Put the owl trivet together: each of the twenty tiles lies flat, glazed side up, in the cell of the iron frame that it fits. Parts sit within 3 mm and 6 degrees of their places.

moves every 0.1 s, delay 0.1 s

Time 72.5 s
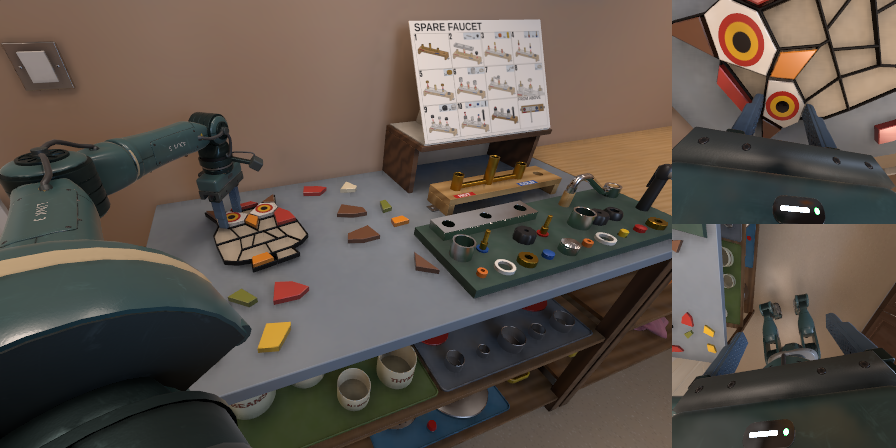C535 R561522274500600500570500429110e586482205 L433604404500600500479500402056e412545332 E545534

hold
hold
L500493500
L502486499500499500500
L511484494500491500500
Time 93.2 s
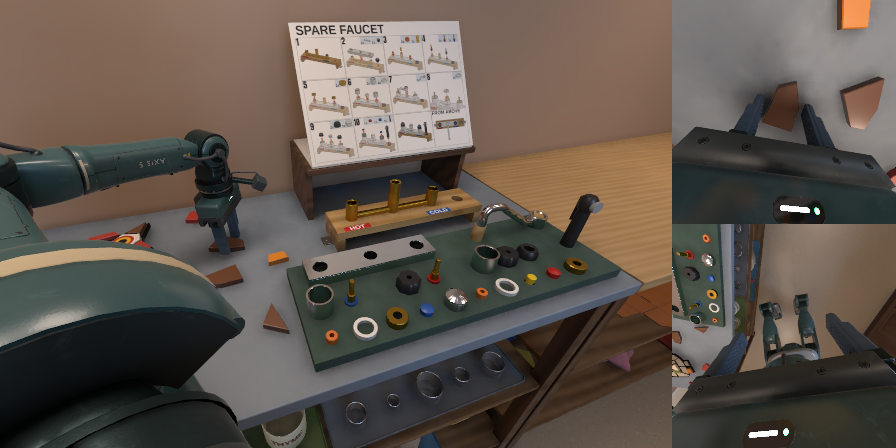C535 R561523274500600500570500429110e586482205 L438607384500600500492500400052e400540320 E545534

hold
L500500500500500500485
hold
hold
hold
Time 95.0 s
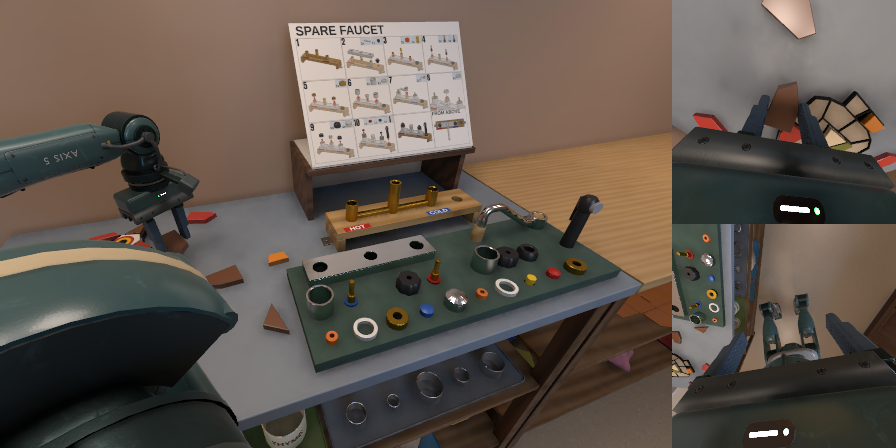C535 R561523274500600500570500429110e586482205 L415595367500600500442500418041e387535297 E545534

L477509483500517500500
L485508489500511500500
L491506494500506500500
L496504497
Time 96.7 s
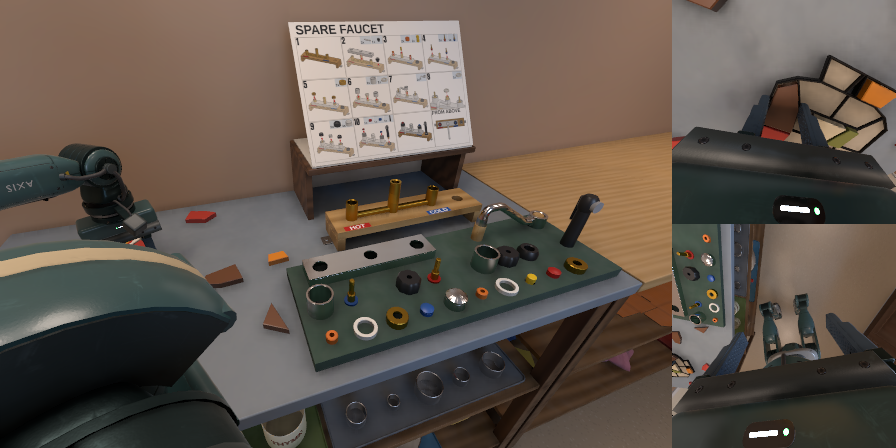C535 R561522274500600500570500429110e586482205 L403604359500600500422500437041e384535287 E545534

hold
hold
hold
L500493500
L502486499
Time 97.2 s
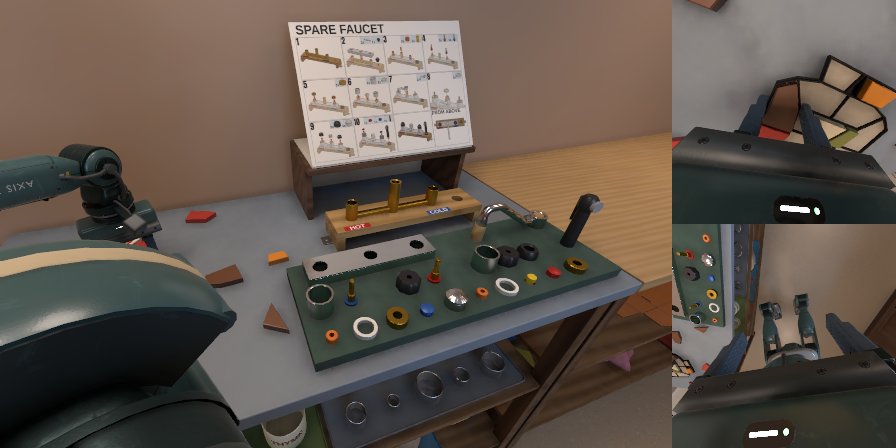C535 R561522274500600500570500429110e586482205 L403604359500600500422500437046e384535287 E545534

L512480495500501500500e499500496
L524478490500501500497
L538484484500502500500
L550493479e500498500
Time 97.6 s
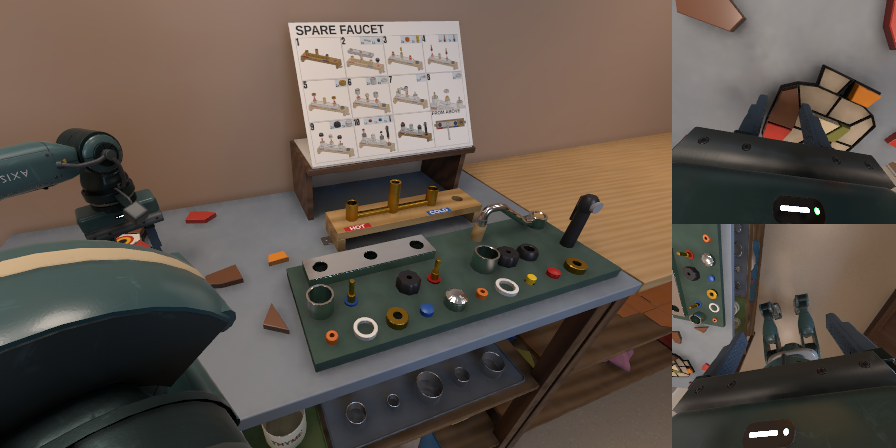C535 R561523274500600500570500429110e586482205 L408597357500600500422500438043e384535286 E545534

L557498476499502500500e502500508
L561500475499503500500e503502515
L562501474499503500500e505503522
L561501475500503499500e509504529
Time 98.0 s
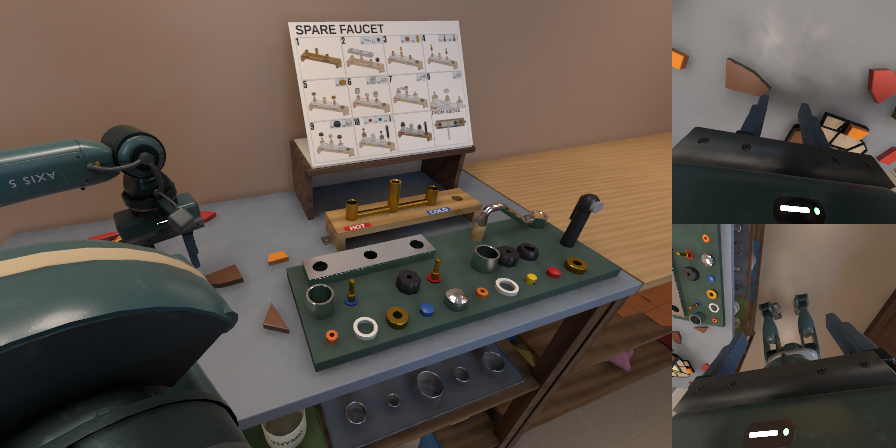C535 R561522274500600500570500429110e586482205 L432595347499600500420500440043e385534289 E545534

L559507475e511505534
L555513477499502500497e517506542
L546514481499502500497
L537511485500502499500
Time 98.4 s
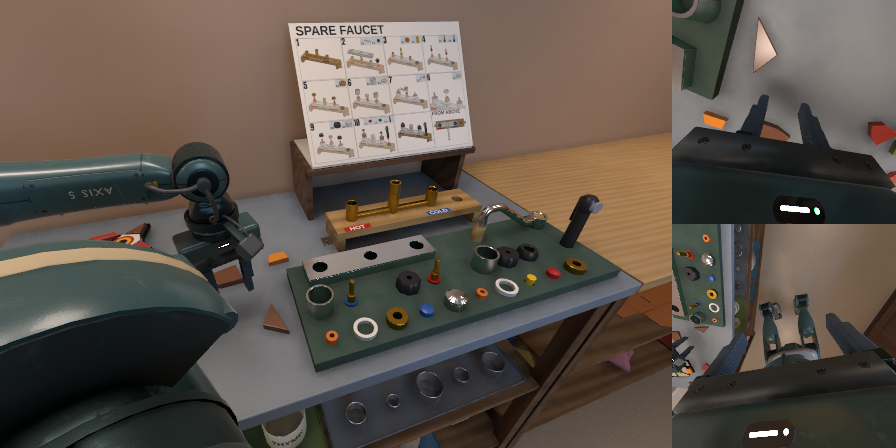C535 R561523274500600501570500429110e586482205 L457597337499600500418499443040e390536304 E545534

L524508490500501499500
L514506494
L506504497
L502502499
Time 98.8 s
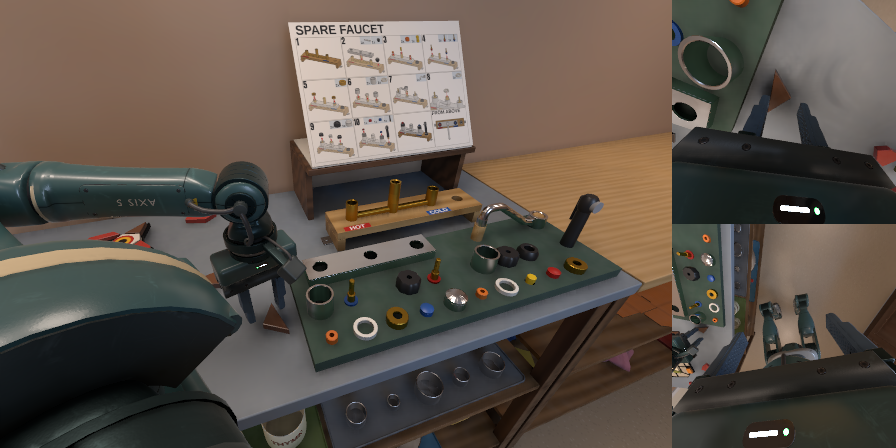C535 R561522274500600500570500429110e586482205 L468601332500600500417500445040e396538314 E545534

L500501500
hold
hold
hold
L501506501
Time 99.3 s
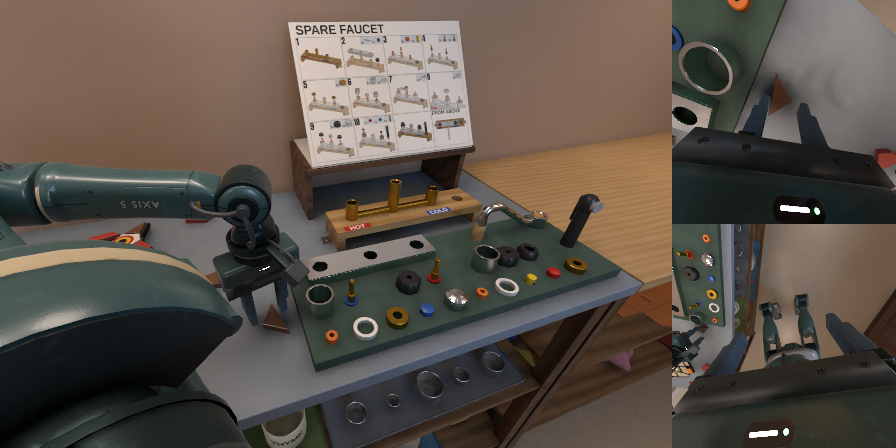C535 R561522274500600500570500429110e586482205 L469602332500600500417500445040e396538315 E545534

L502512501
L502511501
L501507500
L500504500
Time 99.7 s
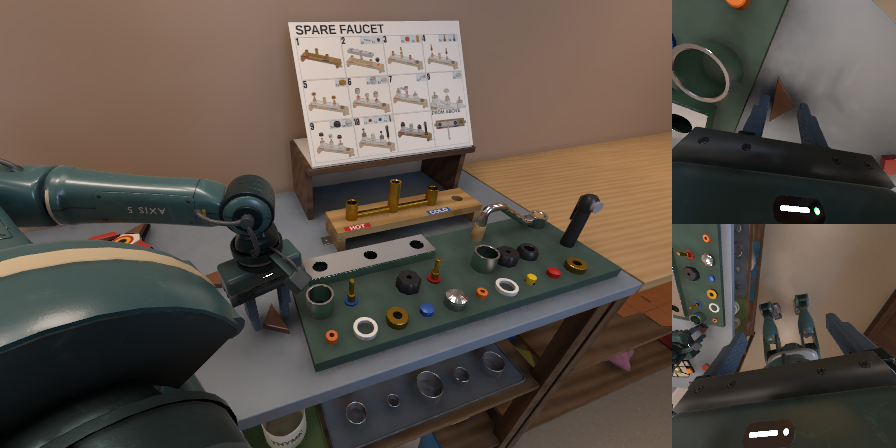C535 R561522274500600500570500429110e586482205 L469606332500600500417500445040e397538316 E545534

L500503500
hold
hold
L500500500500500500487
hold
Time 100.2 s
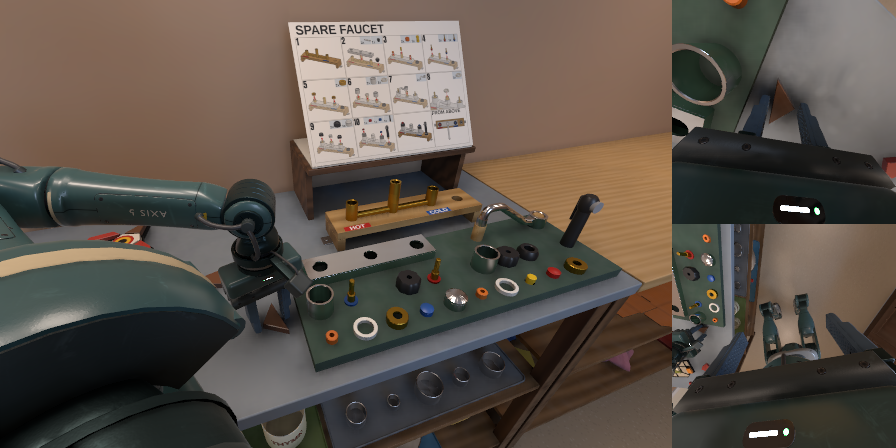C535 R561522274500600500570500429110e586482205 L469607332500600500417500445040e397538316 E545534

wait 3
L500500500500500500495
hold
hold
L500493500
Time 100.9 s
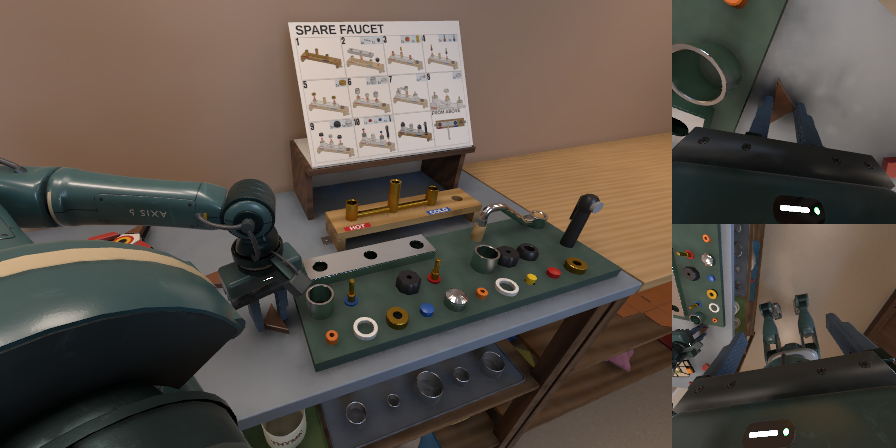C535 R561522274500600500570500429110e586482205 L469607332500600500417500445030e397538316 E545534

L498486501500499500500
L489479505500495500500
L477476511500491500500
L464476517500485500500e481496467
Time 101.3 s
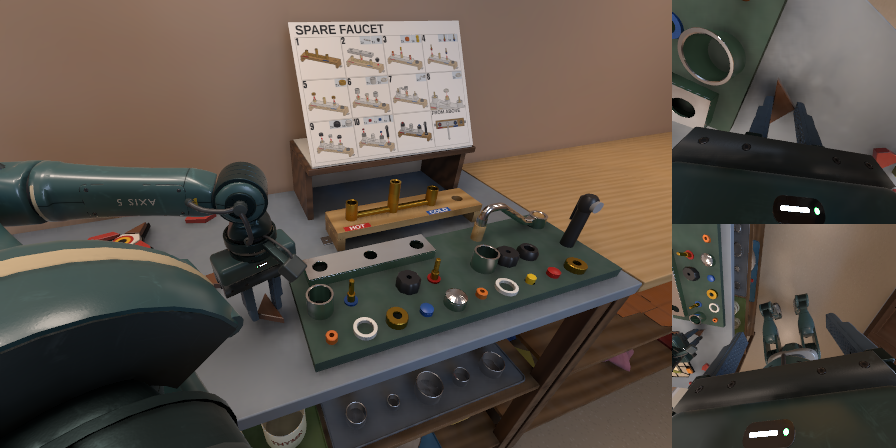C535 R561522274500600500570500429110e586482205 L468601333500600500419500442030e395537313 E545534

L453478523500480500500e481497462
L447486526500477500500e484495463
L444495527500475500500e489495469
L443499527500475501500e491497474
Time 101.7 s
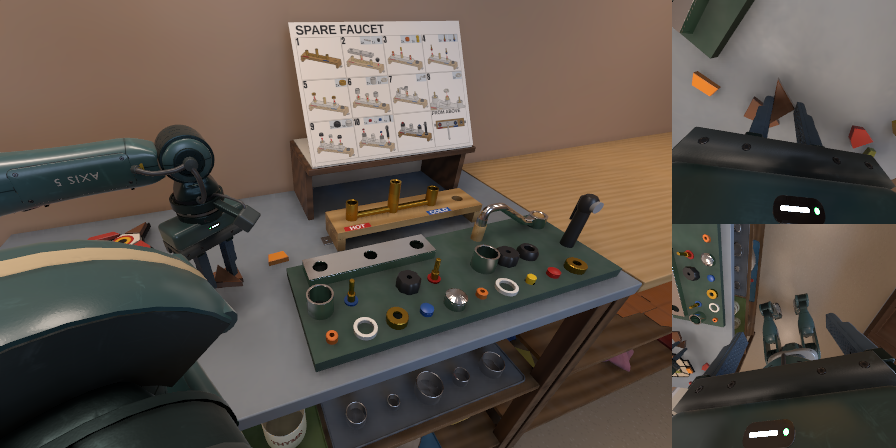C535 R561522274500600500570500429110e586482205 L446592343501600500441500419030e387536298 E545534

L442500528500475501500e494499481
L442500528500476501500
L443500528501476500500
L443500528501475500500
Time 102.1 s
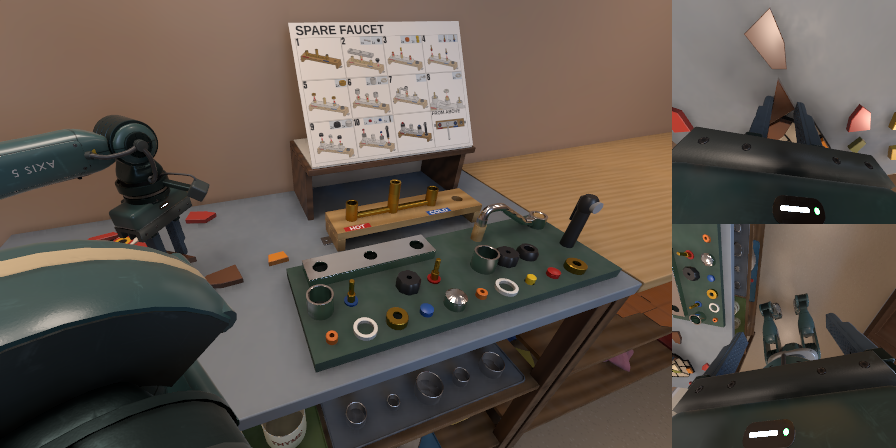C535 R561523274500600500570500429110e586482205 L421593355500600499475499403030e385535290 E545534

L443500528500475501500e502500507
L443500528500475501500e503504512
L444501528501475501500e504504516
L446505528501476501500e507503523
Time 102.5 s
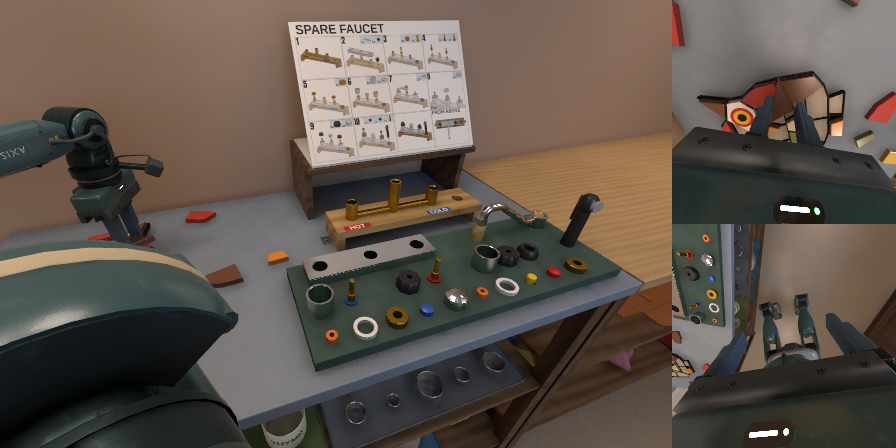C535 R561522274500600500570500429110e586482205 L396592367501600500512500401030e385534291 E545534

L449509526500478501500e509506527
L457510522500482501500
L467510518501486501500
L478510512501490501500
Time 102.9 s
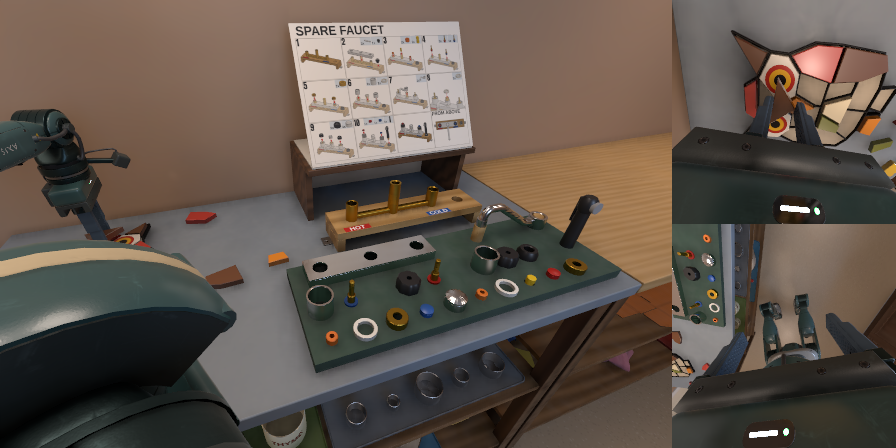C535 R561523274500600501570500429110e586482205 L375596376501600500542499409030e389537301 E545534

L488507508500495501500
L496504505500498501500
L500502502
L500501500500500500500
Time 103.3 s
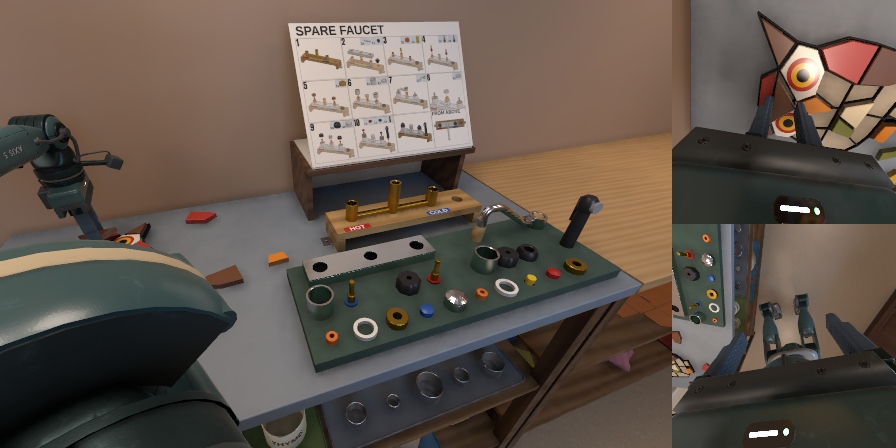C535 R561523274500600500570500429110e586482205 L370599379500600500548500413030e391538307 E545534

hold
hold
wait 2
L500504500
L500508499
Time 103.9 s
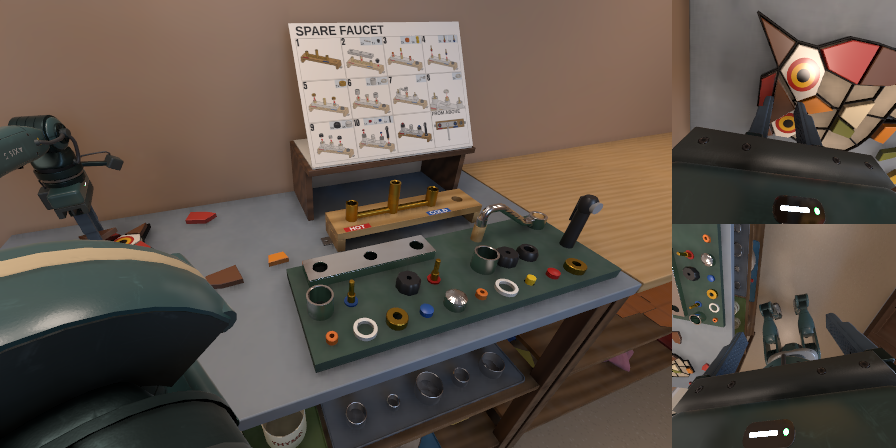C535 R561523274500600500570500429110e586482205 L370599379500600500548500412030e391538307 E545534

L500509499
L500507499
L500504500
L500503500500500500510
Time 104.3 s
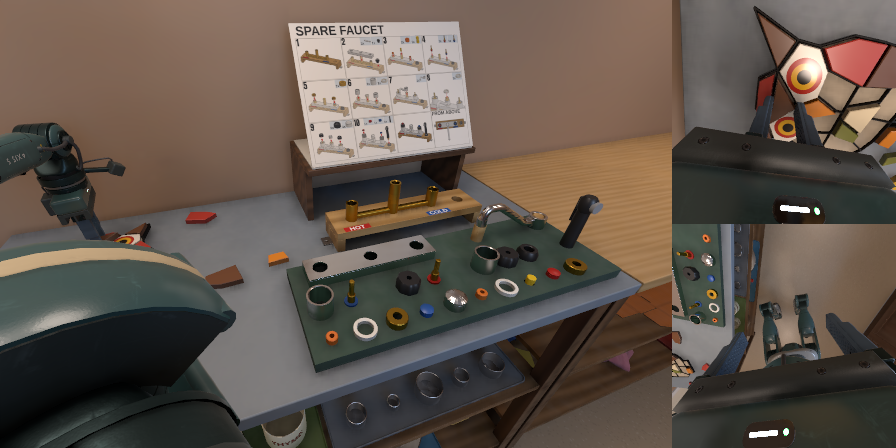C535 R561523274500600500570500429110e586482205 L370602379500600500548500412030e391539307 E545534

L500502500500500500505
hold
hold
hold
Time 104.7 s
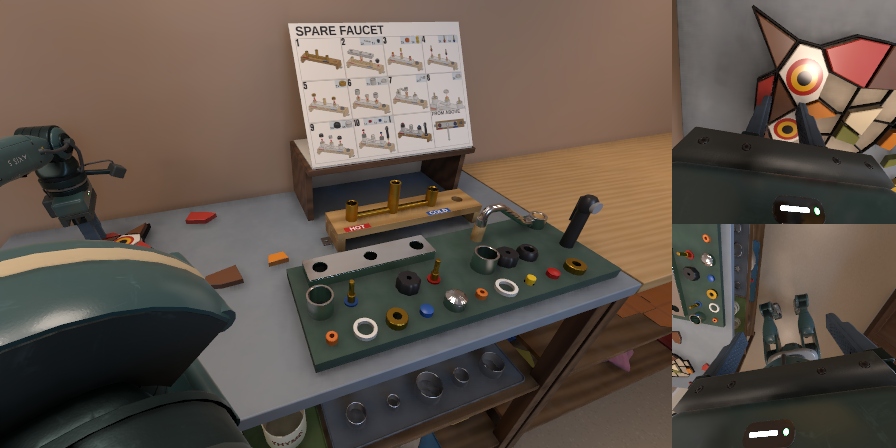C535 R561523274500600500570500429110e586482205 L370603379500600500548500412035e391539307 E545534

hold
L500499500
L500493500
L501487501500499500507
L509484507500496500500
L518486515501493499508
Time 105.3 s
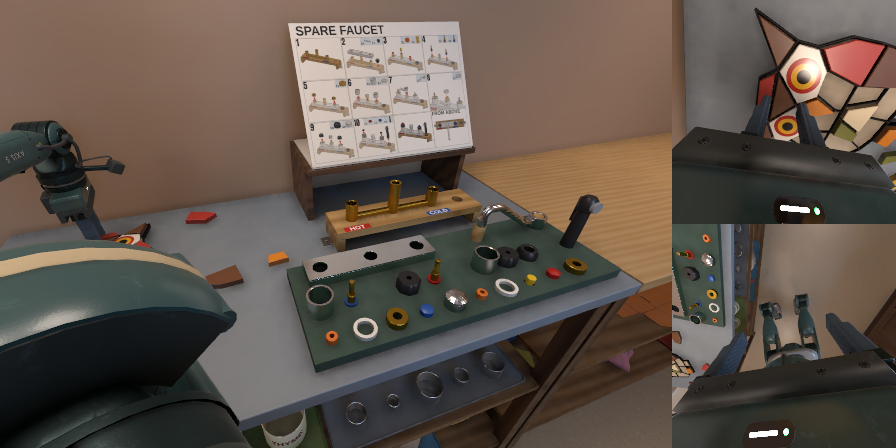C535 R561523274500600500570500429110e586482205 L371600379500600500549500413041e391538307 E545534

L530492525502489498500
L538498533503485498507e513507523
L543500538503482497500
L545501539503481497508
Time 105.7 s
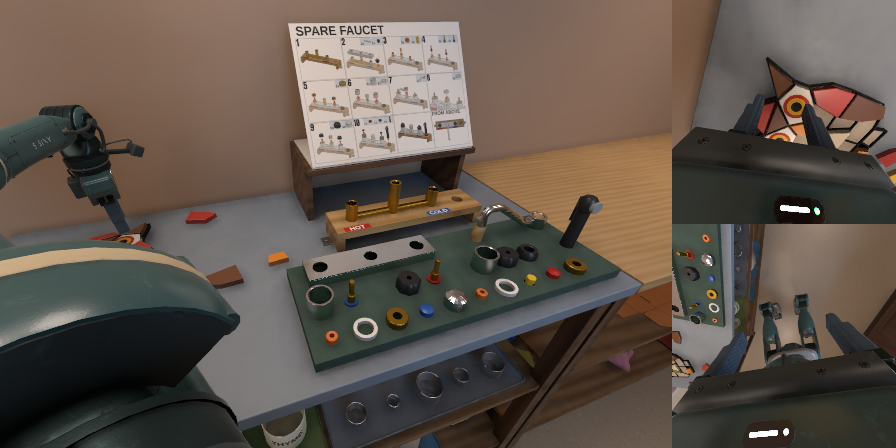C535 R561523274500600500570500429110e586482205 L382596389501600503562502422056e395539313 E545534

L544505537502482497500
L541508535502483497507
L534510530502486497500
L527510523502489497500
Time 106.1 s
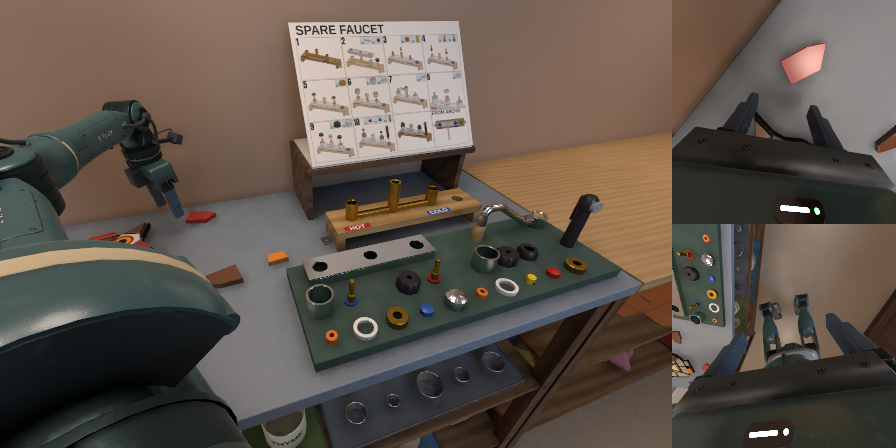C535 R561522274500600500570500429110e586482205 L401598405504600508581501441071e406542326 E545534

L518508515502493498500
L510506509501496499500
L504504504
hold
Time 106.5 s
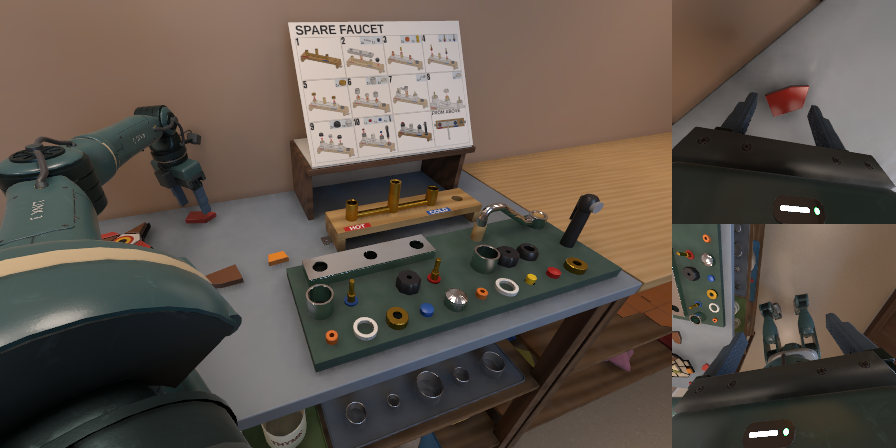C535 R561522274500600500570500429110e586482205 L409601412506599510587500451071e412544332 E545534

L499501500
hold
hold
hold
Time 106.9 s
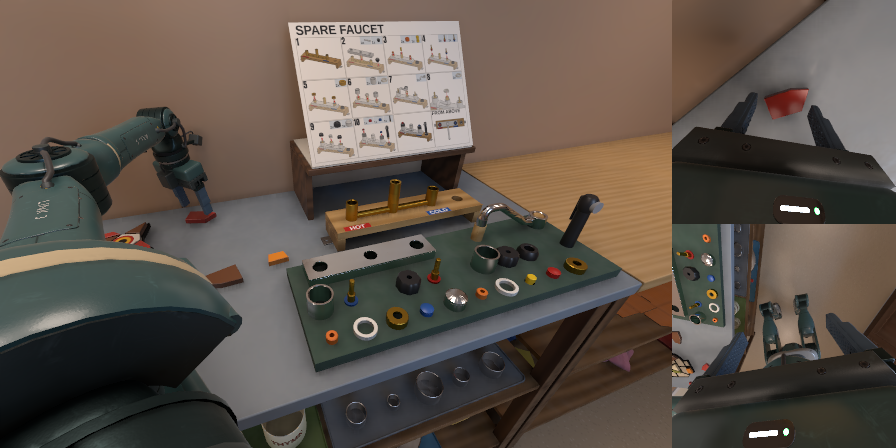C535 R561522274500600500570500429110e586482205 L410602413506599511588500452071e413544332 E545534

L500505499
L500511498500501500500
L500512498
L500510499
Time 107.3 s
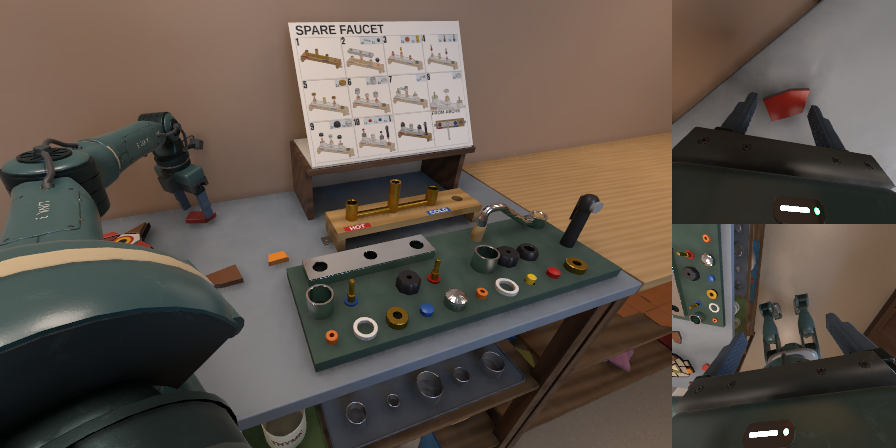C535 R561522274500600500570500429110e586482205 L410605412506599511587500451071e413544332 E545534

L500506500
L500504501
hold
hold
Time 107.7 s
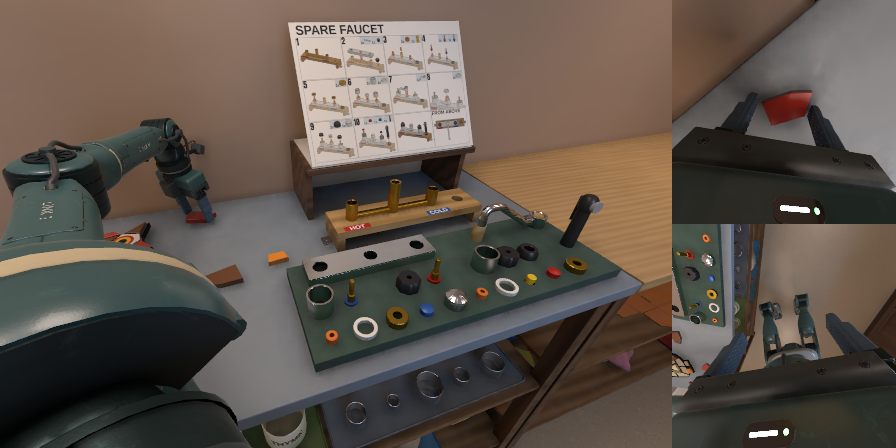C535 R561522274500600500570500429110e586482205 L410607412506599511587500451071e413545332 E545534

L500499499500500500486
hold
L500500500
hold
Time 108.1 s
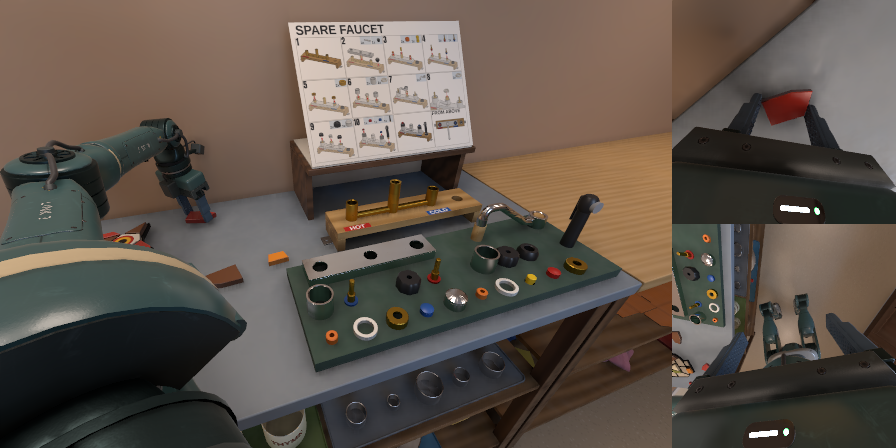C535 R561522274500600500570500429110e586482205 L410607412506599511587500451061e413545332 E545534

hold
L500500500500500500495
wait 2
L500494500
L499486499500502501500
L497479491500509502500
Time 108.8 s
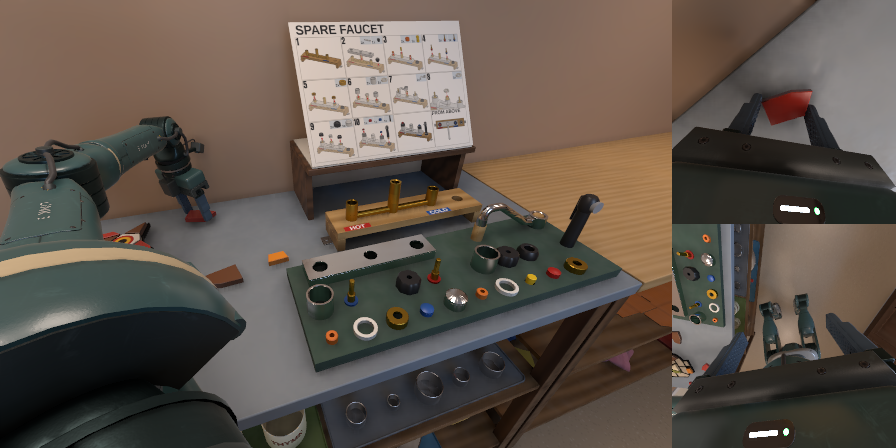C535 R561522274500600500570500429110e586482205 L410605412506599510587500451060e413545332 E545534

L494475481500519502500
L489474469499532503500
L486476460499541504500e469490468
L484485455499547504500e469493465
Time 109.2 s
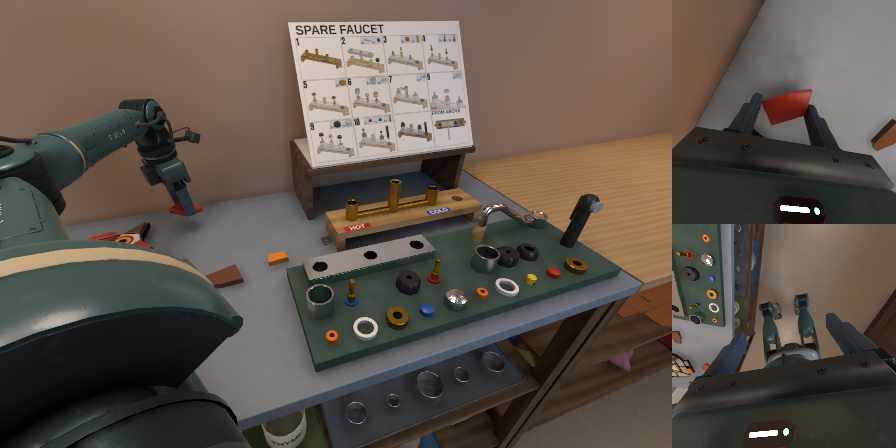C535 R561522274500600500570500429110e586482205 L407596405505600508570502428060e404541325 E545534

L483494453498550504500e473494464
L483499452497551503500e476495461
L483500451497551503500
L483500452497551502500
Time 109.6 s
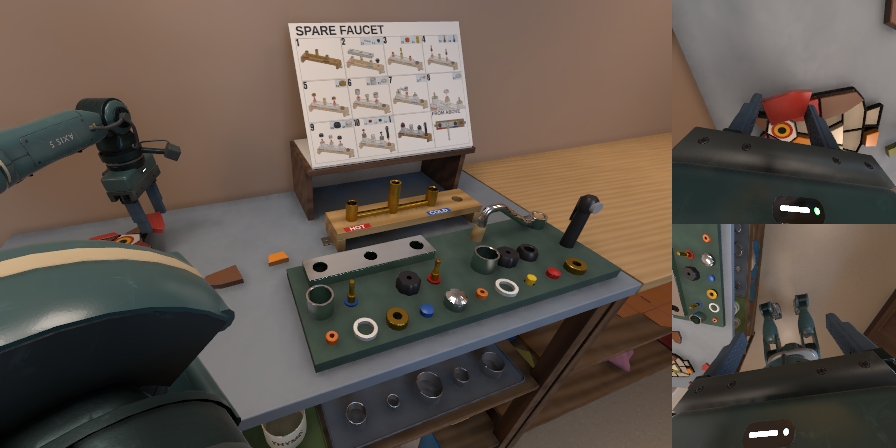C535 R561523274500600500570500429110e586482205 L399593382503600501495502400060e392539308 E545534

L482500452497551501500
L483500452497551499500e487497460
L483501452497550499500e489500460
L484505454496549498500e492501462
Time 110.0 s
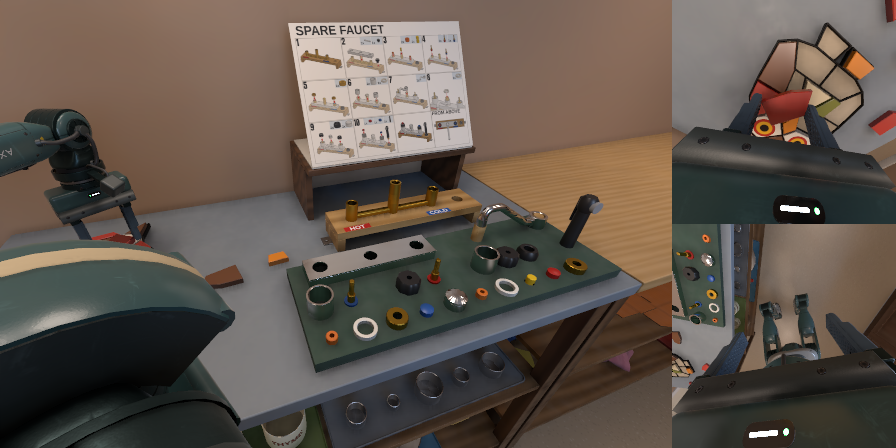C535 R561523274500600500570500429110e586482205 L392593361502600495427498431060e385536291 E545534

L484510458496546498500e495499468
L487512465497539498500e497500473
L490510472497530498500e498502476
L493508481498520498500e499502485
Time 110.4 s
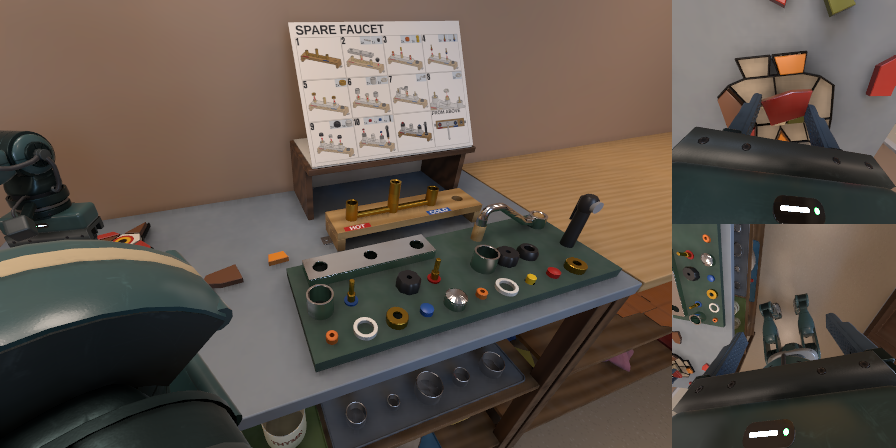C535 R561522274500600500570500429110e586482205 L385597344500599489401498487060e382536276 E545534

L496506490499512499500
L499504496
L499502499
L499500500500500500500
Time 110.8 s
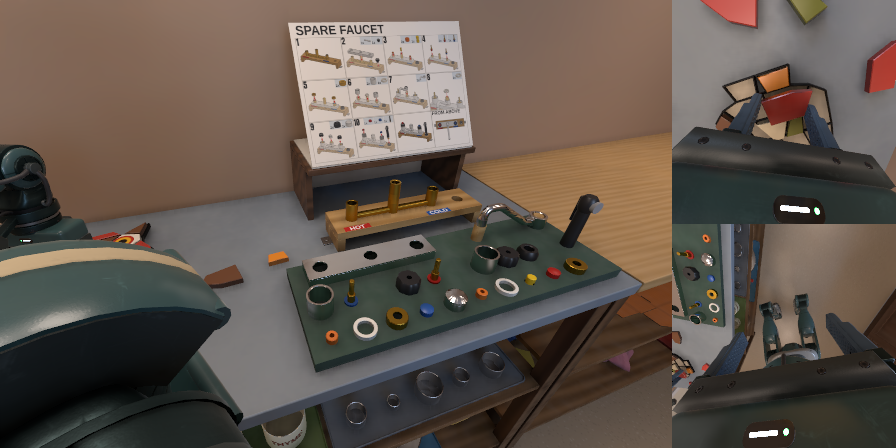C535 R561523274500600500570500429110e586482205 L384599340500599488400500503060e382536272 E545534

hold
hold
L501504501
L501508501
